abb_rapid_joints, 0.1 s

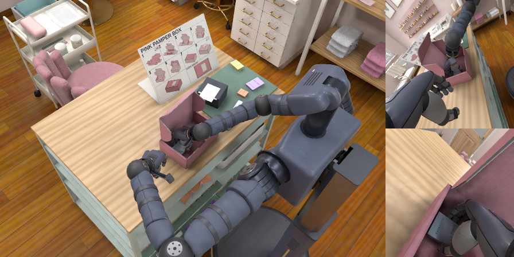R joints 51 -2 -79 81 15 -83 73, 514 128 864, 0 0 -100, 100 10 0, 53, tips 15 8 125, 21 76 126, 4 76 125, -12 76 122, -27 87 110. L joints 34 92 -41 115 121 -53 -54, 412 334 1033, 4 -8 -100, -43 90 -9, 37, tips 15 -21 124, 21 -73 125, 4 -73 125, -12 -73 121, -27 -75 109. Torso joints 753. Base. Camera -128 748 2233, 40 -43 -81, -71 -71 3
T_ROB_R: MoveAbsJ [51.1,-1.7,-78.8,81.2,14.5,-82.8,72.8], vmax, fine, tool0;
T_ROB_R: g_MoveTo 52.6;
T_ROB_R: Set_thumb [14.8,8.4,124.6];
T_ROB_R: Set_index [20.7,75.9,125.5];
T_ROB_R: Set_middle [4.0,76.2,125.3];
T_ROB_R: Set_ring [-12.1,76.2,121.8];
T_ROB_R: Set_little [-26.8,86.9,109.8];
T_ROB_L: MoveAbsJ [33.5,91.8,-41.2,114.7,121.4,-53.1,-54.0], vmax, fine, tool0;
T_ROB_L: g_MoveTo 36.7;
T_ROB_L: Set_thumb [15.1,-21.2,124.4];
T_ROB_L: Set_index [20.7,-72.8,125.4];
T_ROB_L: Set_middle [4.2,-72.9,124.8];
T_ROB_L: Set_ring [-12.3,-72.7,121.1];
T_ROB_L: Set_little [-27.5,-74.9,109.3];
Set_torso [753.2];
Set_base [0.0,0.0,0.0];

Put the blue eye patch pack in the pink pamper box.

T_ROB_R: MoveAbsJ [50.8,-1.5,-78.9,81.0,14.2,-82.2,72.9], vmax, fine, tool0;
T_ROB_R: g_MoveTo 37.6;
T_ROB_R: Set_thumb [15.2,26.5,123.4];
T_ROB_R: Set_index [20.6,66.6,124.2];
T_ROB_R: Set_middle [4.1,70.5,124.1];
T_ROB_R: Set_ring [-12.7,72.8,120.8];
T_ROB_R: Set_little [-27.5,90.0,108.6];
T_ROB_L: g_MoveTo 37.1;
T_ROB_L: Set_thumb [14.9,-20.8,124.3];
T_ROB_L: Set_ring [-12.3,-72.6,121.1];
T_ROB_L: Set_little [-27.6,-75.1,109.3];
